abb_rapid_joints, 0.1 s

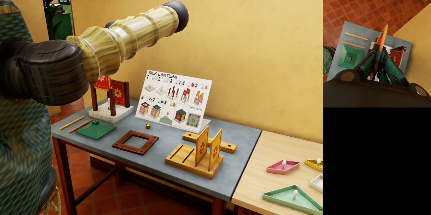R joints 102 27 70 83 113 51 -23, 892 22 324, 16 44 -89, 94 -33 0, 3. Torso joints 775. Base. Camera -474 -565 718, 90 16 -41, 17 -98 0
MoveAbsJ [101.8,27.2,70.1,82.8,113.1,51.1,-22.8], vmax, fine, tool0;
g_MoveTo 2.6;
Set_torso [774.9];
Set_base [0.0,0.0,0.0];

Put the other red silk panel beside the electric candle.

MoveAbsJ [99.8,26.9,69.2,82.6,111.8,49.0,-23.0], vmax, fine, tool0;
g_MoveTo 0.2;
Set_base [0.1,0.1,0.0];
